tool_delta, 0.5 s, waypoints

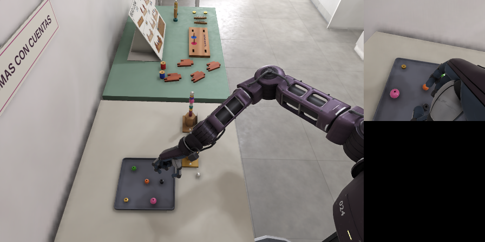R -32 740 420, -11 89 -45, -95 4 32, 22, tips 14 15 90, 13 63 92, 6 37 62, -8 33 55, -18 33 50. Base. Camera 832, 2 74 67, 100 -3 0

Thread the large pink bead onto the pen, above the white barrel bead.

R529519583499514500501t499499500i500499500m500500500r500500499l500500500
